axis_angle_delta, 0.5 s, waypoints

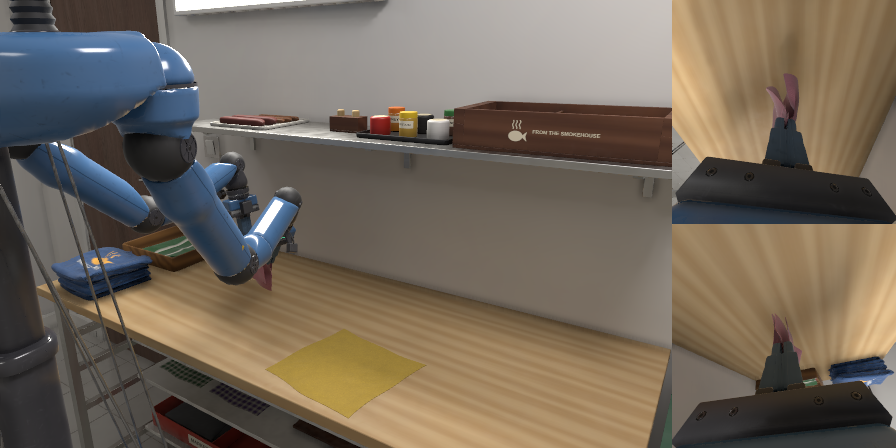R 631 32 152, 15 47 -87, -96 28 -2, 3. L 664 141 190, 3 -15 -99, 94 -33 7, 3. Base. Camera -516 -936 724, 80 51 -30, 53 -85 -2

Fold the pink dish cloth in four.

right position: 2.3 -0.5 1.9; rotation: -0.88 -0.38 -0.28 11.5; gripper: 0.6
left position: 2.5 -0.1 -0.1; rotation: -0.34 -0.94 0.01 4.5; gripper: 0.0
base: 0.0 0.0 0.0
